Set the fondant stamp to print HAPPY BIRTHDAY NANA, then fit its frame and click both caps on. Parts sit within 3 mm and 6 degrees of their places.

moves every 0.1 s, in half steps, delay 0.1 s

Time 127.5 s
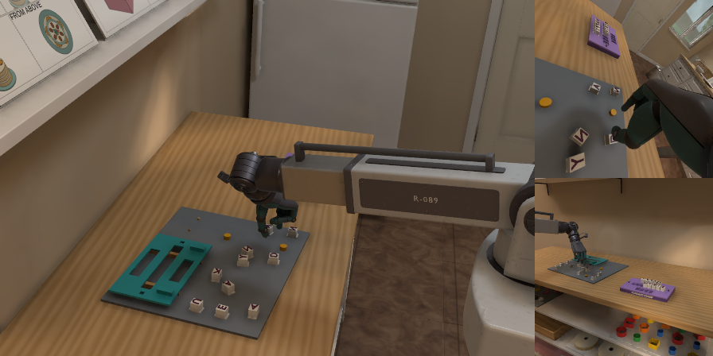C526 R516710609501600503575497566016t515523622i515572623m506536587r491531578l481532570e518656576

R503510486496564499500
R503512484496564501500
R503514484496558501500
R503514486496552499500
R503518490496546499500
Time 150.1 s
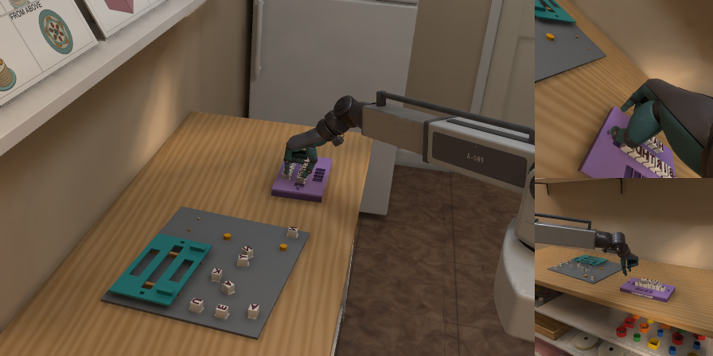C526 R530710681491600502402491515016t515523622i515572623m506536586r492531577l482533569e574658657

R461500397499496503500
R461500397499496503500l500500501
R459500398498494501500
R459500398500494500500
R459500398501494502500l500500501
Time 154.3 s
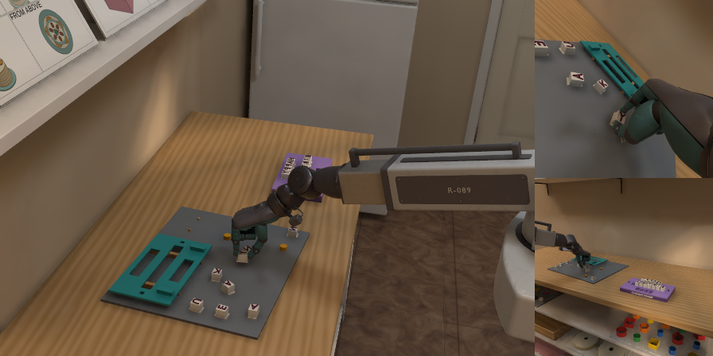C526 R499719600488599500401488501001t515531622i516564623m507532574r492528568l483530558e554664593

R525460570m500500497r500500497l500501499
R532472588500504500500
R537484597500506500500m500501498r500500497
R538490601500506500500
R540496605502506499500
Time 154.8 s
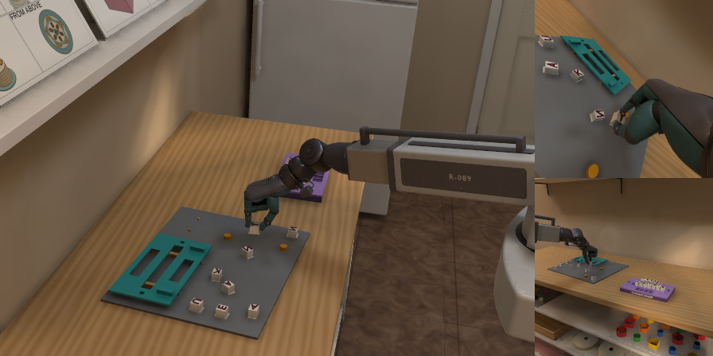C526 R507710621488599500401488505002t515532622i516564623m507532570r492528565l483531556e561658611

R538500605502506499500
R540500607500506500500
R540500607500506500500
R540500605499506498500
R539500607501506497500
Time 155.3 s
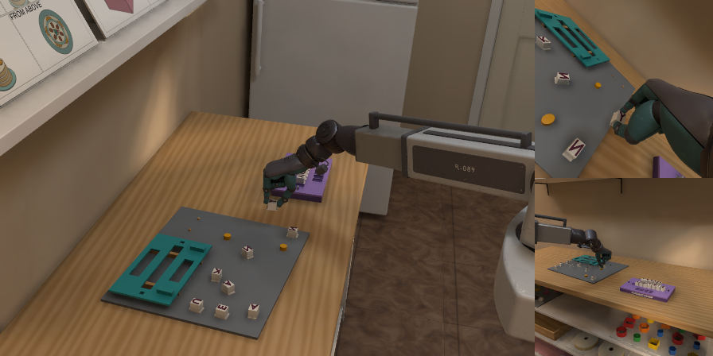C526 R518710649487599501401487510002t515532622i516564623m507533570r492528564l483531556e569658634

R539500607502506499500
R540500605502506499500
R540500605500508500500
R538502601500506500500
R536504593502506499500
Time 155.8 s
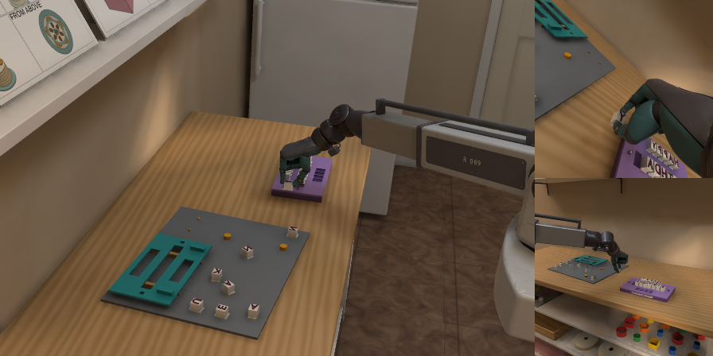C526 R529710677488599501402488516002t515532622i516564623m507533570r492528564l483531556e577659658

R529506581
R523510564500504500500
R517514547
R511518530
R505516515502502499500
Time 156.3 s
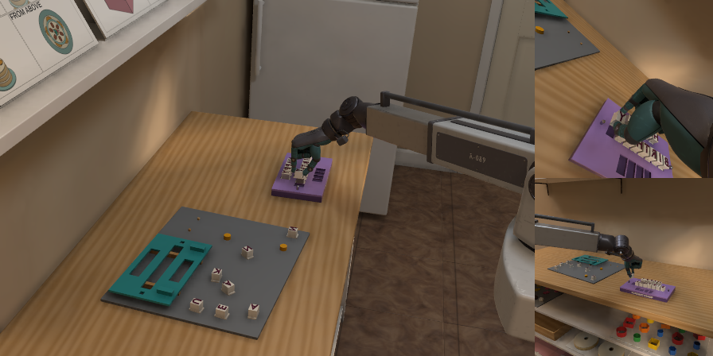C526 R535712695487599501403487518002t515532622i516564623m507533570r492528564l483531556e581662672

hold
hold
hold
R496504501499502496500
R494510502496504495500
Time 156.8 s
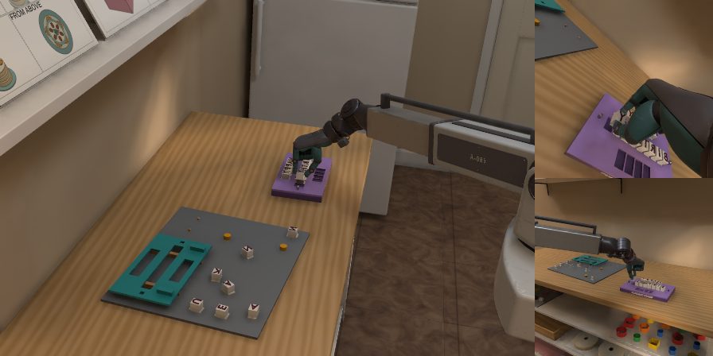C526 R536714696488599502403488519002t515532622i516564623m507533570r492528564l483531556e581663672

R496516501496502495500
R498520501t502509498
R500520500
R499518498
R499514498
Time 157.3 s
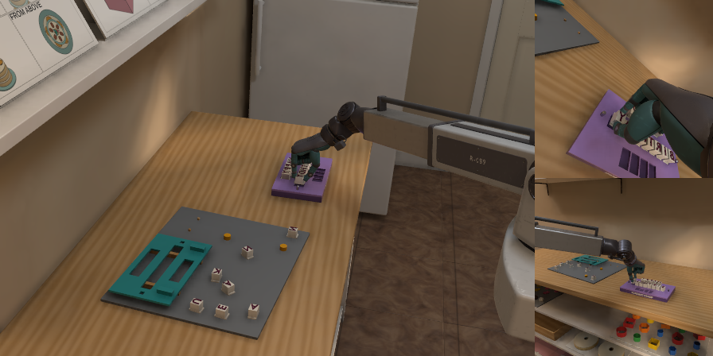C526 R536719696491600500403491521002t516532622i516564623m507533570r492528564l483531556e580666673

R498510501
R498508501
R498506501
hold
hold
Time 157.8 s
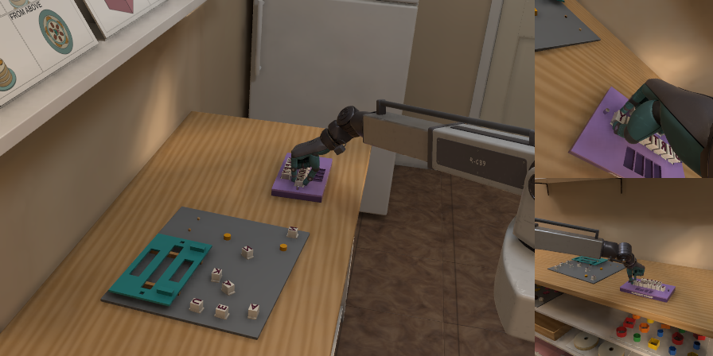C526 R536721696491600500403491521002t516531622i516564623m507533570r492528564l483531556e580668673

Rt500505498i500497499r500500499
Rt499500500i500499500r500501500
R500500500t500499500i500501500r499500500
Rr500500499
Rt500499500i500501500r500500499
R497500499t500499500i500501500
Rt500495500i499505501m500500501r500500501
Rt500493499i500508500m500502505r500500505l500500502
R498494501i500505500m500501510r499501509l499500507
R498482501i500502500m499502512l499500510
